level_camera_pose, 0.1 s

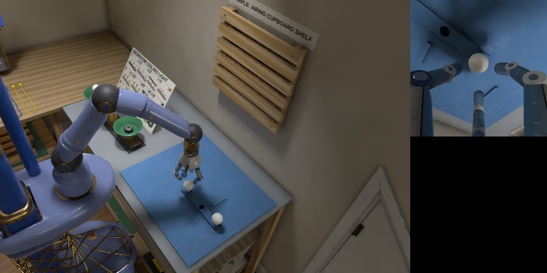R 23 1069 843, 0 100 0, -72 0 70, 56, tips 0 -36 146, 31 18 146, -31 18 147. Base. Camera 1200, 6 70 71, 100 -8 0
R506767461500600500428500570056t500500500i500500500m500500500 B500500500

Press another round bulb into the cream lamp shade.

R506768461500600500428500570056t500501500
